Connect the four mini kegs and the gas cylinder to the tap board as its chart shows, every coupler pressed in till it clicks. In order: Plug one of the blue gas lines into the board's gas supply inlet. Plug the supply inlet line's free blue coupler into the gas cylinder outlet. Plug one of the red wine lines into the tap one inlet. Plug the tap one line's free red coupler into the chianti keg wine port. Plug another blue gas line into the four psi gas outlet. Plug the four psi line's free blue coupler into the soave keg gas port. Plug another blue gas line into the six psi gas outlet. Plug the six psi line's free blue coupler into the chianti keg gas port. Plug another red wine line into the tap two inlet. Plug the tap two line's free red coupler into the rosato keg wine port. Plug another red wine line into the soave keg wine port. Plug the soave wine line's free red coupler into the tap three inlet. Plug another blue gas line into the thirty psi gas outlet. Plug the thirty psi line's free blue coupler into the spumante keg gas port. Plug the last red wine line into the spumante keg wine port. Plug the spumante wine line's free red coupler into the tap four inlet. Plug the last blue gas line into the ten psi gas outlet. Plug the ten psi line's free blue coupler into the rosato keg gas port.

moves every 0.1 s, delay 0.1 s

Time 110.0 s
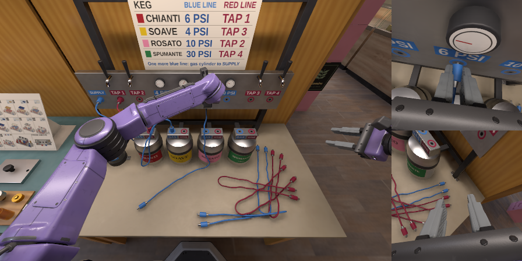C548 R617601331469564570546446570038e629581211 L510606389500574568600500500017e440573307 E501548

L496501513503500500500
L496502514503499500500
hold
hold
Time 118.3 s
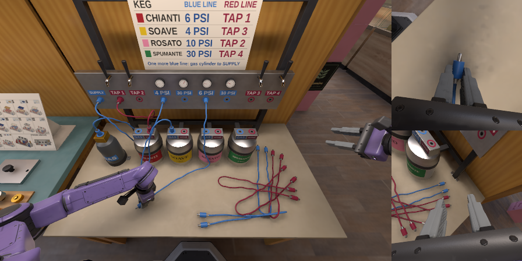C548 R617601331469565570546446571038e629581210 L439675298476595482440500580017e381607265 E501548

L486437486496499496500e478469488
L484433482494498492500e476466479
L485435479492497488500e475463472
L487439481493497484500e475454467
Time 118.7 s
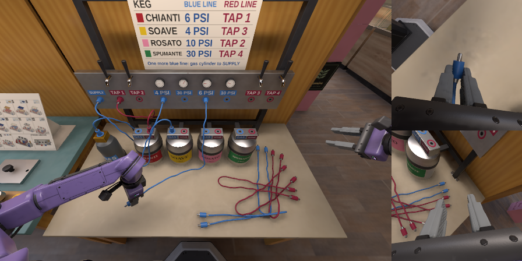C548 R617601331469564570546446571038e629581210 L434652293483596478439508579017e372595258 E501548

L490445486495497480500e478448463
L494452496499496477500e482448460
L498459507504495475500
L503465521510494474500
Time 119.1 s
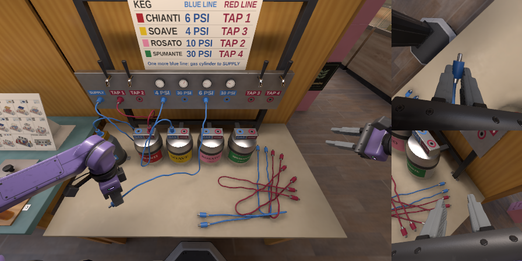C548 R617601331469564570546446570038e629581210 L431633289507596473441526576017e365577244 E501548

L506470533516493473500
L508474545520492473500
L508477552523491474500
L507479557525490477500
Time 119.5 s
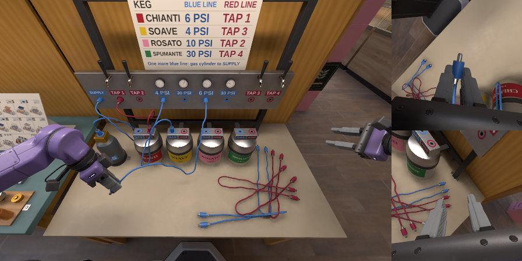C548 R617601331469564570546446570038e629581210 L433623301539592493444530577017e364569235 E501548

L506481559526489479500
L504482561527488480500
L501482563527488481500
L498484565527487483500
